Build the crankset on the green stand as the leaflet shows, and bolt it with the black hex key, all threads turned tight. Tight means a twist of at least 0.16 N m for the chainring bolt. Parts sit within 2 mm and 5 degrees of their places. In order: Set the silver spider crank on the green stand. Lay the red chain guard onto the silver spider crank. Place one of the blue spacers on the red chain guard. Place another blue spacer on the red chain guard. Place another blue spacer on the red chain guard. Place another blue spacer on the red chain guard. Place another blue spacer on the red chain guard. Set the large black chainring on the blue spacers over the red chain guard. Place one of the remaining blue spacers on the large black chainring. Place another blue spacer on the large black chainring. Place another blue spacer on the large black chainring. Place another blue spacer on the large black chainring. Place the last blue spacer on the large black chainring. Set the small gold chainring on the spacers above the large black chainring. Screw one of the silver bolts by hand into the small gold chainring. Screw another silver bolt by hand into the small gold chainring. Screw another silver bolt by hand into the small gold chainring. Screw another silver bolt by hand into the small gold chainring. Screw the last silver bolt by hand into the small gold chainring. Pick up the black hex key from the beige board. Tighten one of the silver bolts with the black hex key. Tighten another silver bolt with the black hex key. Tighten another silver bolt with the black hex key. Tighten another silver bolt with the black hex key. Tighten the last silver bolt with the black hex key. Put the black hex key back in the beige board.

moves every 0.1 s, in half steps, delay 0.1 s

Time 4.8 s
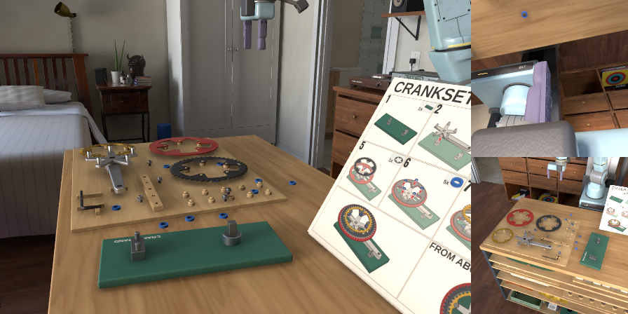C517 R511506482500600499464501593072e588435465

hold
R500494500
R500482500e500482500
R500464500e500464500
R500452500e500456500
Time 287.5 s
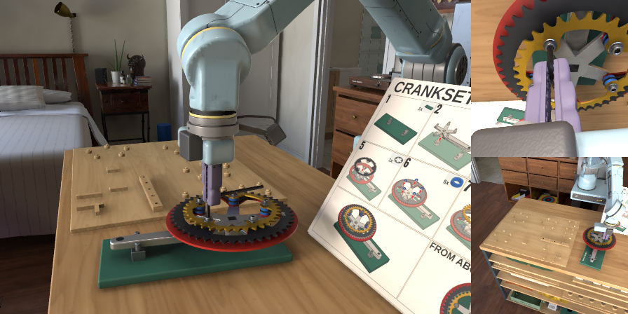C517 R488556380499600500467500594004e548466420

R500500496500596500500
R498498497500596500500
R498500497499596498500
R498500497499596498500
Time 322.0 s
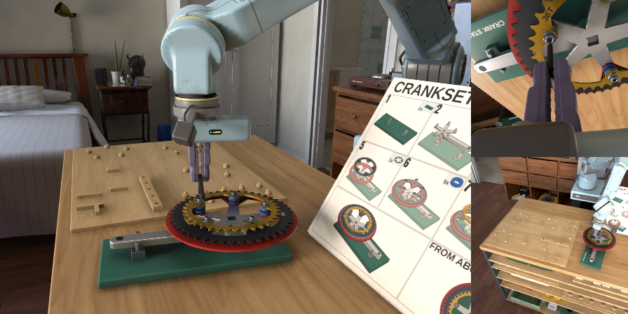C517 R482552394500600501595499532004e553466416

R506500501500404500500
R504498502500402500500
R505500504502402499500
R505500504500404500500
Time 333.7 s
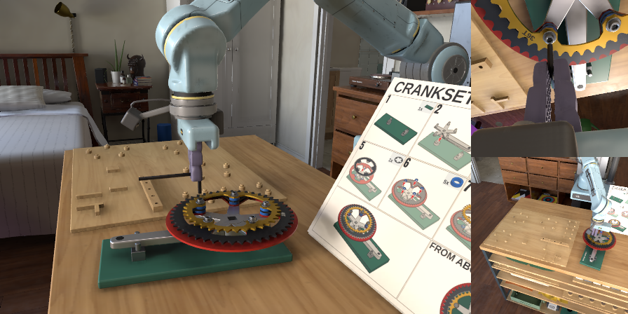C517 R481553396502600500528499404004e528465451

R500502500
R502508499
R503516501
R501518502
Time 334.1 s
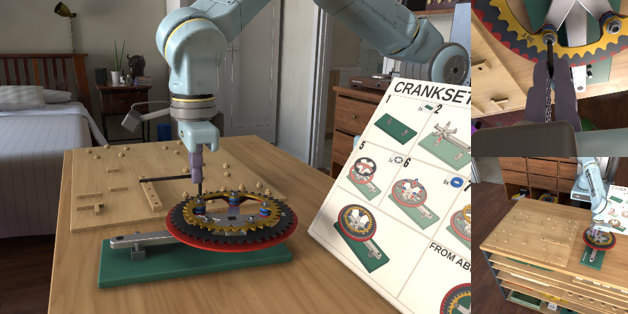C517 R482554396502600500528499404004e528466450

R500514500
R500508500500506500500
R500508500500514500500
R500508500500532500500
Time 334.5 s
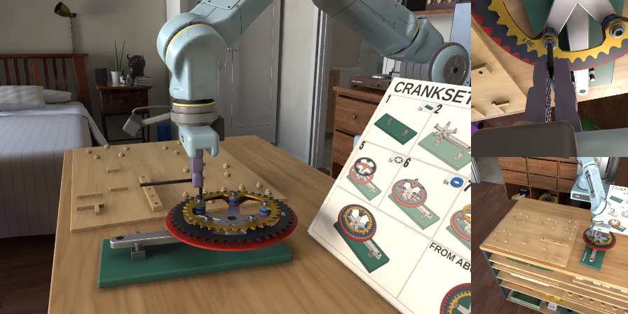C517 R482555396502600500523499403004e528466450

R501506502500550500500
R501506502500572500500
R502506503500588500500
R502506503500596500500
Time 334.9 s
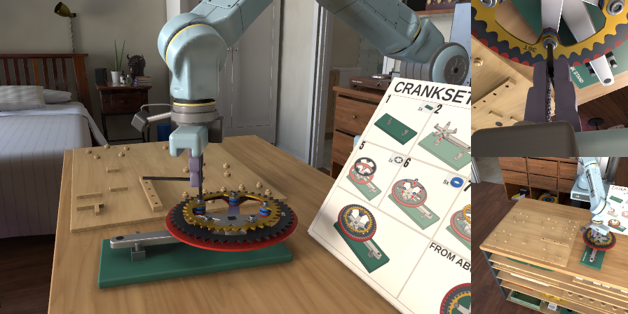C517 R482555397502600499473499404004e530464448

R504506502502596499500
R505506504503598501500
R506506501503598501500
R506506501502600499500
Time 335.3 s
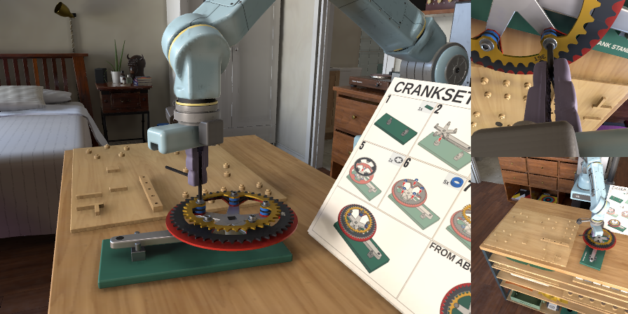C517 R482555398501600499417500445004e534461444

R504506500500598500500
R506502499500598500500
R506502499500598500500
R505502497502596499500e526496463
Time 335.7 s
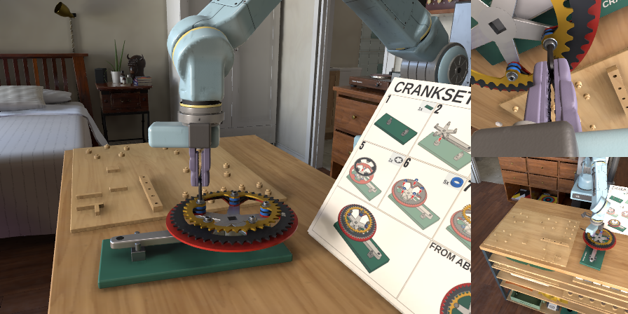C517 R484556398500600498401500515004e538459439

R505502497502598499500
R504502495502598499500
R502502496500596500500
R502502496500596500500
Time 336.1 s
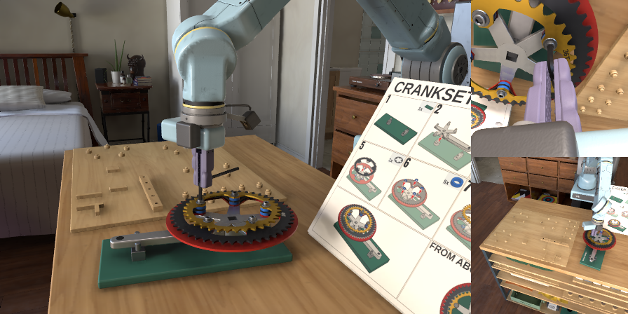C517 R484556397499600500436500577004e543459431

R501502494500596500500
R501502494501596497500
R500502496501596497500
R500502496499596498500
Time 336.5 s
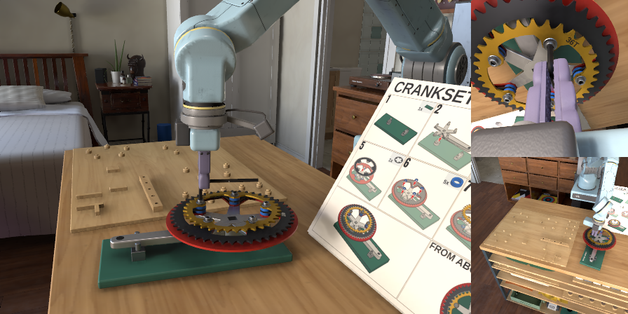C517 R484556396499600501503499600004e547461424

R498502497500596500500
R498502497502594499500
R498502497501594497500
R496502498499596498500
